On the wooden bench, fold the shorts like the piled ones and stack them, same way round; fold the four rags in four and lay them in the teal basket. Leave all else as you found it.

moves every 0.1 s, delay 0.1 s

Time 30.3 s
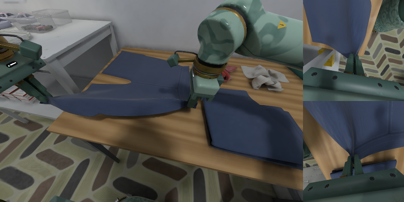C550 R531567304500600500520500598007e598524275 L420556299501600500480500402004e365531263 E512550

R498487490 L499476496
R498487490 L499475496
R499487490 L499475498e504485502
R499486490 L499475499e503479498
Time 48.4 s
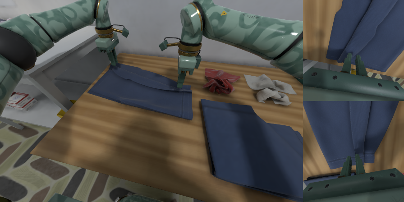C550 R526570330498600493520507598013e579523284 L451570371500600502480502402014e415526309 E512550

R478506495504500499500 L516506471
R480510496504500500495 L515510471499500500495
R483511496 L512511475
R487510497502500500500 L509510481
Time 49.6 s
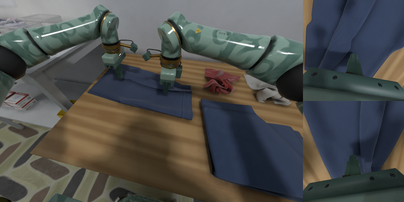C550 R513578329500600500520500598000e572528286 L460578353500600500480500402000e405531307 E512550

R500509500 L500510498
R500507500 L500508499
R500506500 L500506499
L500503499
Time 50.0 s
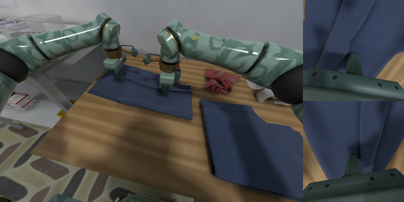C550 R513582329500600500520500598000e572530287 L460582353500600500480500402000e405533306 E512550

hold
hold
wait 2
R500499502 L501499503
R501499505 L502499506
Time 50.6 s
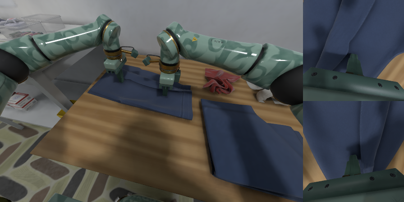C550 R513582329500600500520500598000e572531287 L460583352500600500480500402000e405534306 E512550

R502499509 L503500510
R503499512 L504500513
R503499513 L504499515
R503500513 L504499515
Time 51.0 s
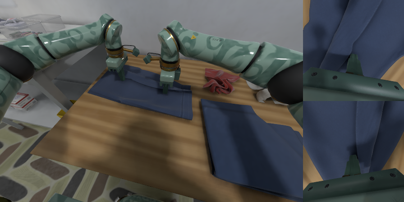C550 R514582333500600500520500598000e570531287 L461583357500600500480500402000e408534308 E512550

R503500512 L503499515
R503499512 L503499515501500500500
R503498512 L504499514502500499500
R502498512 L504499515503500499500
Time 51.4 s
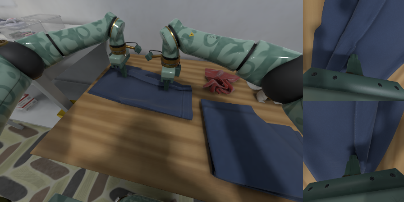C550 R515582339500600500520500598000e567530288 L463583364500600500480500402000e414533310 E512550

R502499512 L504499515503500500500
R503499511 L504499514503500500500
R503499509 L503499511
R501498507 L502499507
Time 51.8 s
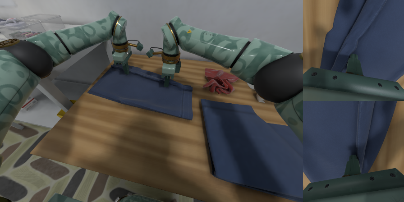C550 R516582345499600500520500598000e562530288 L465583371501600504480504402000e421533312 E512550

L501498504501500500500
hold
hold
hold
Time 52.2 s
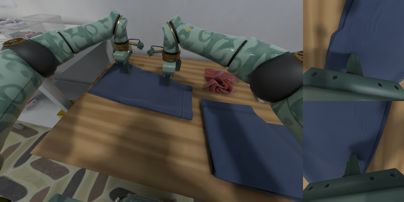C550 R516582346499600500520500598000e561530288 L465583373501600505480505402000e422533312 E512550

L500500499
hold
hold
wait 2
R501491499500502499500 L501488497500498500500
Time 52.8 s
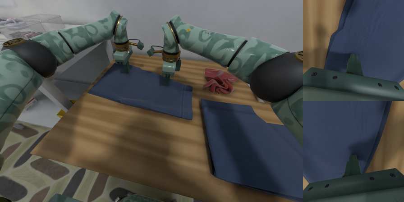C550 R516582346499600500520500598000e561530288 L465583373501600505480505402000e422533312 E512550

R503481499500504499500 L502478493500496500500
R505475498500507500500 L504471487501493499500
R506476498500510501510 L505471483501489499510
R508482498500513501508 L506476479501486498508
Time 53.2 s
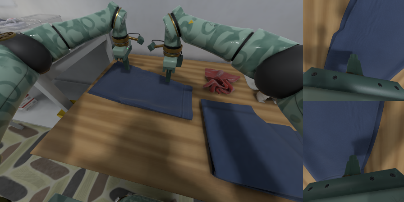C550 R518574346500600500528500596000e561525287 L466574369501600506488506401000e419527311 E512550

R510488497500515501508 L508483474501485498505e487500497
R511492497500517501500 L509487469501484498500
R512493497500517501505 L511489466500484498505
R512493496500516501500e514501498 L512489463500484498500
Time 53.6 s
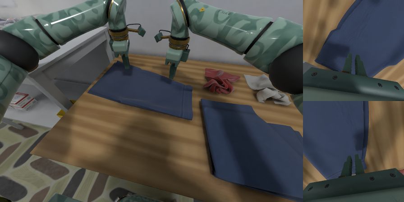C550 R522570345498600500547501588010e565523287 L469567359502600508508508401011e414527309 E512550

R513494496500516501505e515503498 L513491461501484498504
R513496496500516501500 L515493460501483497500
R513496496500516501504 L516494461501483497505
R513496497500516501500 L517494462500484498500
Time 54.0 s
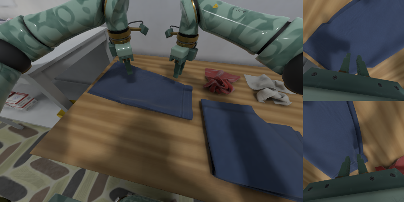C550 R528567343497600500569502572025e573523285 L476563341503599511536509407025e410528308 E512550

R512497497500516501505 L519495463500484498505
R511498497500516502500 L521497468501484498500
R510499497500517502504 L523499471501484498504
R508499497500516501500 L525500475500484498500
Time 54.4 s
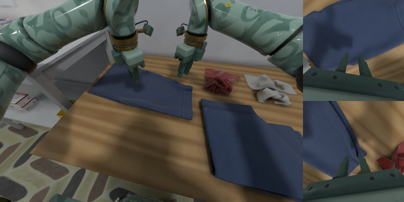C550 R533566343495600501583503555030e578524284 L483561328503599513555510417030e414529310 E512550

R507499498499516501503 L527500477500484499503e527497506
R507500498499516501500 L529501478501484500500e531493505
R507500498499516502504 L532502478501484500504e534492504
R506501498499516502500 L535504478500483499500e539494503
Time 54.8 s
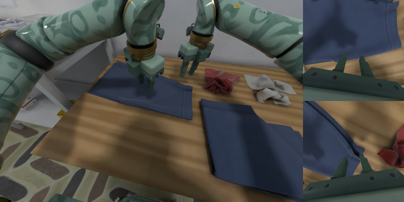C550 R536567342494600501594505533037e581526283 L495562318500599515573510433037e425528312 E512550

R506501498499516502504 L538505480500483499504e541493501
R506501498499517501500 L540506480501484500500
R506502498499517501504 L542507480501484500503
R504503498500516502500 L543508482501484499500e546500493
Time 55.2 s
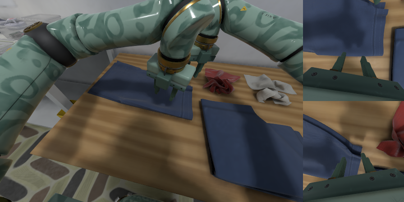C550 R539567342492600501599508508045e584528283 L511564309496599516588511454045e444525313 E512550

R504503498500515502500 L544509484501484499500e545501490
R503502498499512501500 L537508488501487499500e539501489
R502501499499509500500 L526506492501491499500e527503491
R500500500500505500500 L513502496
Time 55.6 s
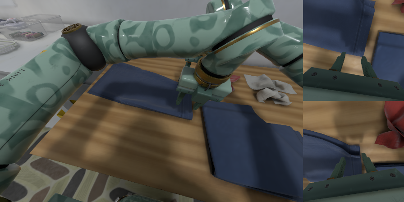C550 R541569341490599502598510486049e587530282 L529568302492598516596511475048e463525309 E512550

L504500498500499499503
hold
hold
hold
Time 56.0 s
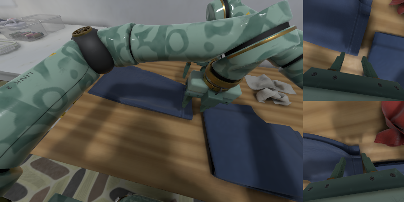C550 R541569341490599502598510482049e587531282 L533569301493598516597511479051e467526307 E512550

hold
R500501496 L500501499
R501502492 L500502498
R503504489 L499503497
